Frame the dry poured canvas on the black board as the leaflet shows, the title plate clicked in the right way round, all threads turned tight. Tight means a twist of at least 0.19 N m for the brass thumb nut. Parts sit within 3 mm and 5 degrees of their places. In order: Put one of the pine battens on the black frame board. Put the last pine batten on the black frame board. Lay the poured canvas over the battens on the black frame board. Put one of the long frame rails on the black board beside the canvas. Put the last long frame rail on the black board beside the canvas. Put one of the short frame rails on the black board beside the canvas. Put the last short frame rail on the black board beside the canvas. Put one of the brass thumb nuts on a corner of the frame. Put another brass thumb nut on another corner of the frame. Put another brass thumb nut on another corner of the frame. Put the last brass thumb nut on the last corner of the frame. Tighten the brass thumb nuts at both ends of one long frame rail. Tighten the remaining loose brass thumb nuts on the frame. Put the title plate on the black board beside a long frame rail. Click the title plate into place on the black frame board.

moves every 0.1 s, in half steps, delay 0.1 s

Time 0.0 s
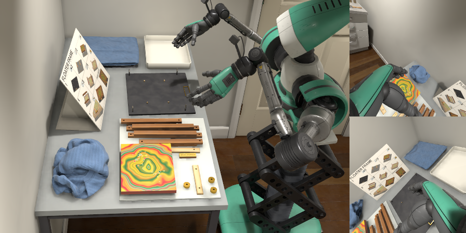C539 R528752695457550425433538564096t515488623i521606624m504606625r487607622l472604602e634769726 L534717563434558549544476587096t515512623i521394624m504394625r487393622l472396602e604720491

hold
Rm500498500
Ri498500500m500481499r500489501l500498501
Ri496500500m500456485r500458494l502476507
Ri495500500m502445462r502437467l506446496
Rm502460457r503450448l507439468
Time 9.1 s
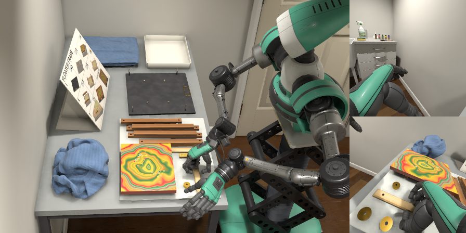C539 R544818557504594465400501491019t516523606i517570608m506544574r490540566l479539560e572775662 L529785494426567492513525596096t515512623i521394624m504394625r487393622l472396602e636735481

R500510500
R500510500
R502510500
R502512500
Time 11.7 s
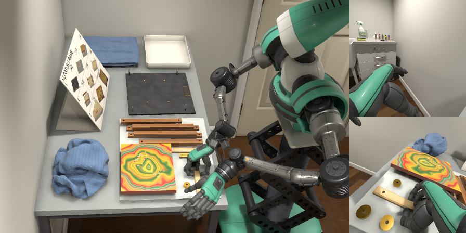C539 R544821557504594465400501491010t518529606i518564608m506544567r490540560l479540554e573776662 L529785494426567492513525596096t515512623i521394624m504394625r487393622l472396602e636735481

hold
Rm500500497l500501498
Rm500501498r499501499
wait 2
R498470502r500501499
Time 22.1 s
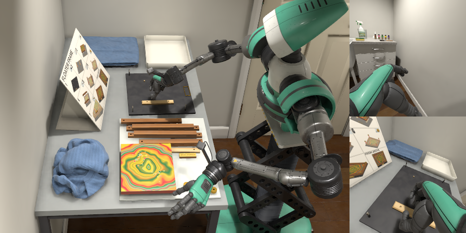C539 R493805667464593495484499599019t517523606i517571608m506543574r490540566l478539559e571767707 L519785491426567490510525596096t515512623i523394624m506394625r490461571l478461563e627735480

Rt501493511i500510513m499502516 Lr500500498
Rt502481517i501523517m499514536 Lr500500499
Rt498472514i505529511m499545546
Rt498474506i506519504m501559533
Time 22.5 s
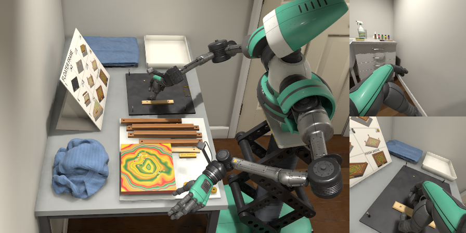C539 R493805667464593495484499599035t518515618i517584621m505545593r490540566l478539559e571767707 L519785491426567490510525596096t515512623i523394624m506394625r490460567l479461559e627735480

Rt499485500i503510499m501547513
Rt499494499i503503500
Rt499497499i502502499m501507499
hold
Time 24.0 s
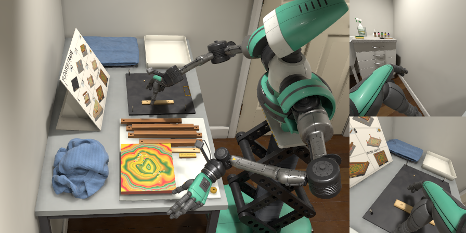C539 R493804665465593494484500599096t515488623i524606624m506606625r490540566l478539559e570768706 L519785492428569492511522597096t515512623i523394624m506394625r490460567l479461559e626735480

R494482406475498483500 L475506534525500476500
R495484400473498482500e462508437 L479506533525502476500
R495484400471498482500e467504438 L480504531525502476500
R496486402469498482500e473504437 L480504529525500476500
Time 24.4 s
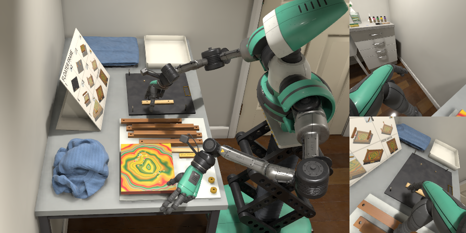C539 R493800644475594478483519597096t515488623i524606624m506606625r490540566l478539559e562770693 L514787500441581506513502599096t515512623i523394624m506394625r490460567l479461559e618737481

R496488404467496483500 L480506529525500478500
R496488404467496483500e476494445 L480506527525502478500
R496488404467498483500e474484449 L480506527527502478500
R496488402469498484500e478486445 L480506527527500478500
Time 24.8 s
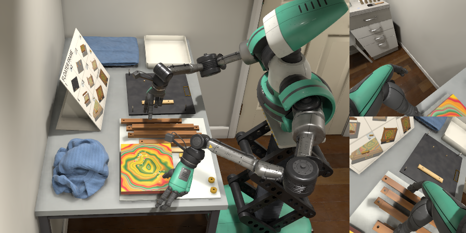C539 R493797619491588453486546588096t515488623i524606624m506606625r490540566l478539559e557770680 L509789508457587525512478597096t515512623i523394624m506394625r490460567l479461559e610738483

R496488402469496484500 L480506527525500480500
R497490408472496486500 L480508529525502480500
R496490418476498489500e484478458 L480508529527502480500
R498492434482500490500e482470476 L480508529527500480500
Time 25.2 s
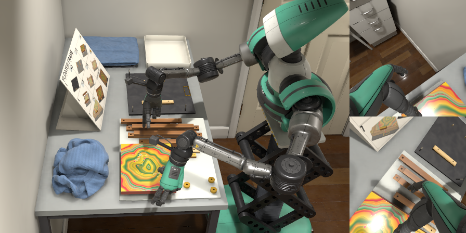C539 R492794598502576435491565575096t515488623i524606624m506606625r490540566l478539559e553768667 L505791515471586543507458590096t515512623i523394624m506394625r490460567l479461559e601739486

R499492452487500494500e486474484 L480508529525500480500
R500496474e493488491 L480510531525500480500
L479510533527500480500
R500500500 L479510535526502482500
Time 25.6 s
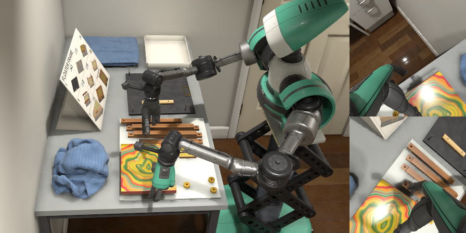C539 R492793588505571429494571570096t515488623i524606624m506606625r490540566l478539559e550762662 L502792521482580557500442581096t515512623i523394624m506394625r490460567l479461559e592741491

L479510533524502484500
L487506520515500490500
L497502507
hold
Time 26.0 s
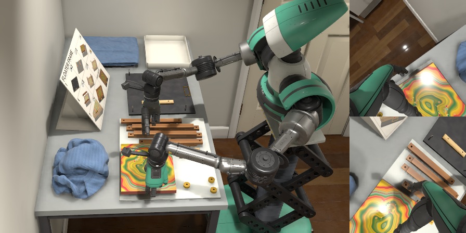C539 R492793588505571429494571570096t515488623i524606624m506606625r490540566l478539559e550763662 L498794528492571570493429570096t515512623i523394624m506394625r490460567l479461559e584743497

hold
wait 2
L500500500
hold
L500500500
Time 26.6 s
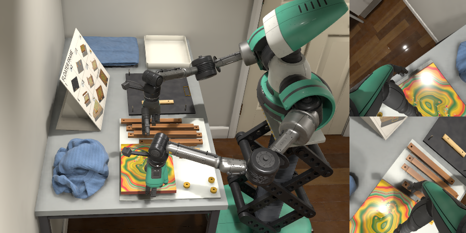C539 R492793588505571429493571570096t515488623i524606624m506606625r490540566l478539559e550763662 L498794527491571570493429571096t515512623i523394624m506394625r490460567l479461559e584743497

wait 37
R499508496 L501508504
R501516492e498496500 L499516510
R501518490e496494503 L500518512
R499516490e498496500 L499518510
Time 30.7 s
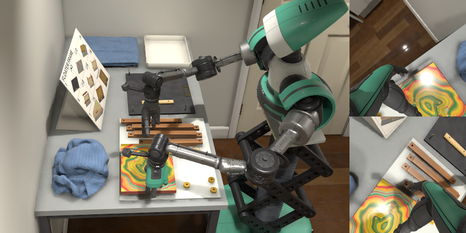C539 R492794588505571429493571570096t515488623i524606624m506606625r490540566l478539559e550762662 L498795528491571570493429571096t515512623i523394624m506394625r490460567l479461559e584744497

R501518490e501500496 L499518510
R500516488498500500500 L498516512
R500518488 L500516512
R501518492 L500516512
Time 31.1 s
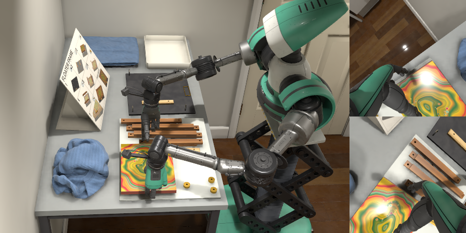C539 R492798585505571429493571570096t515488623i524606624m506606625r490540566l478539559e550762661 L497799530491571570493430571096t515512623i523394624m506394625r490460567l479461559e584746498

R501510496 L499510506
hold
hold
hold
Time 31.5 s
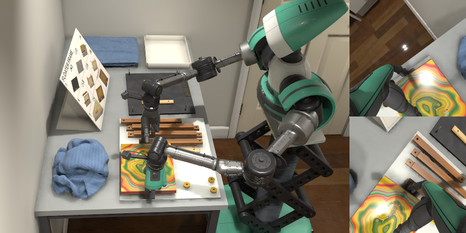C539 R492801584505570429493571570096t515488623i524606624m506606625r490540566l478539559e550763660 L497802532491571570493429571096t515512623i523394624m506394625r490460567l479461559e583747499

R500500500
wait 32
R501498496 L501500504
R501498492 L501500508498500500500
R501498492 L499500510
R501500492500502500500 L499498510
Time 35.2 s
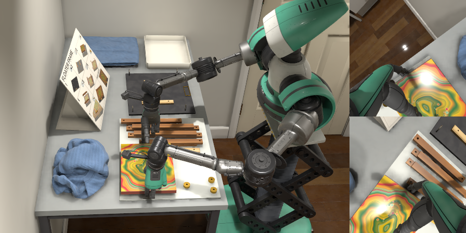C539 R492801583505570429493571570096t515488623i524606624m506606625r490540566l478539559e550763659 L497802533491571570493430571096t515512623i523394624m506394625r490460567l479461559e583747499

R501500492 L499498508
R503498492 L499498510
hold
Li501502501
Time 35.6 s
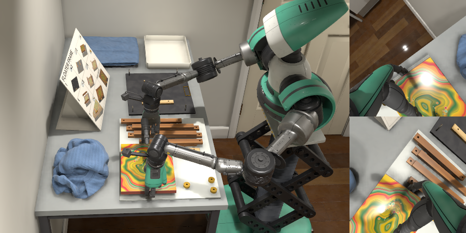C539 R492801582504570429494571570096t515488623i524607624m506608625r490540566l478539559e550762658 L497802534491572569493430571096t515512623i523393624m506392625r490460567l479461559e583747499

Ri500498501m500497501 Lm501504501
Ri500497501m500496501
Li500503501m500505501
R501498496m500495501 L501498504502500502500i500503501
R501488496i500497501 L501490504i500504501m500506501e501490496
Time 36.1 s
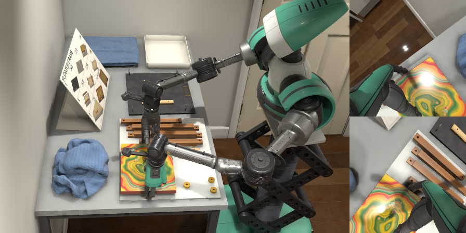C539 R492801582504571429494571571096t515488623i524607624m506608625r490540566l478539559e550762658 L497802535491572569493431572096t515512623i524393624m507391625r490460567l479461559e582747500

R501474496i500496501m500495501 L501476506
R501460496e488478504 L501462506m500506502
R503454495i499495502m500494501e485470508 L501456506i499504502m499506502
R501468496e491478505 L499468506m499507502
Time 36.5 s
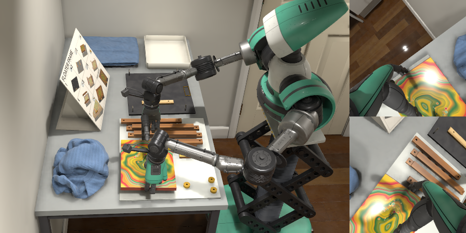C539 R492797582504571430494571571096t515488623i524607624m506608625r490540566l478539559e549760658 L497798534491572569493431572096t515512623i524393624m507392625r490460567l479461559e583744499

Rm500493501
Ri500495501
R503498493i500495501m500493502 Lm500508501
Li500505501
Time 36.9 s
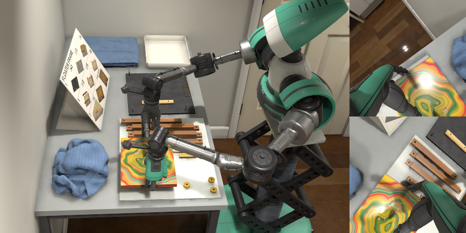C539 R492793582504571430494570571096t515488623i524605624m506607625r490540566l478539559e548757659 L497794534491572569493431572096t515512623i524393624m506392625r490460567l479461559e582743498

hold
Lm500508501
Ri500498500 Li500506502
Ri500499500 Lm500508501
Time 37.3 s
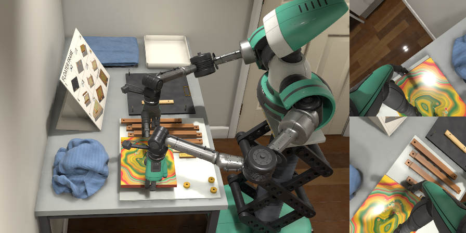C539 R492793582504571430494570571096t515488623i524604625m506606626r490540566l478539559e548757659 L497794534491572568493431572096t515512623i524394624m506393625r490460567l479461559e582743498

Li499507502
Li499508502
Ri500499500m500495500 Li499509502
Ri499500500 Li499511503
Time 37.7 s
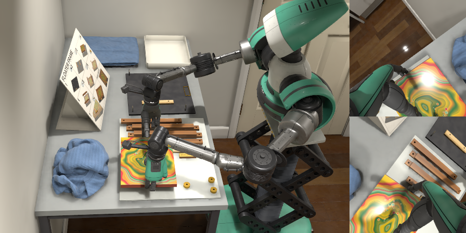C539 R492793582504571430494570571096t515488623i524604625m506606626r490540566l478539559e548757659 L497794534491572568493431572096t515512623i523395624m506394625r490460567l479461559e582743498

Ri500501500
Li499511503
Li499511503
Ri500497501 Lm500504501
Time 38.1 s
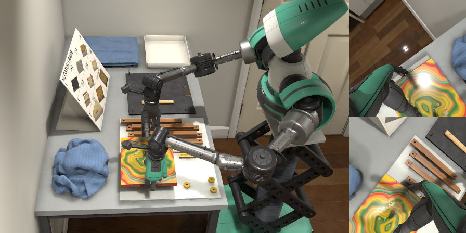C539 R492793582504571430494570571096t515488623i524608624m506608624r490540566l478539559e548757659 L497794534491572568493431572096t515512623i523398625m506396625r490460567l479461559e582743498

hold
Rm500492502 L501500508m500503501
R506498483498498502500i500495502m500491502 L504502499504500501500i500509502m500502501
R510498468501498504500 L506504485507500505500
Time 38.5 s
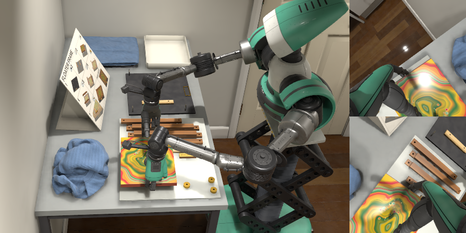C539 R492793582504571430494570571096t515488623i524608623m506609624r490540566l478539559e548757659 L497794534490572568493431572096t515512623i523399626m506397626r490460567l479461559e583743498

R511502462501500506500i500494502m500490502 L507508479507502505500i500507501m500501500
R508508469m500489502 L506512483505502503500
R505508479 L503512495m500501500
Ri500495502m500490502 Li499510502
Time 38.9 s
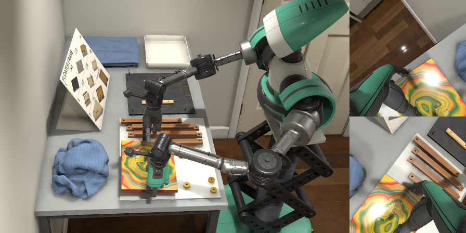C539 R493794576502573432492568573096t515488623i524606624m506607625r490540566l478539559e548757656 L498796529489571570495430571096t515512623i524397625m506395626r490460567l479461559e586744496

L499500508i499510502
Li499511503m500501501
Li499511503
R503502492 L499500508m500501500
R503506492496498499500 L499504508
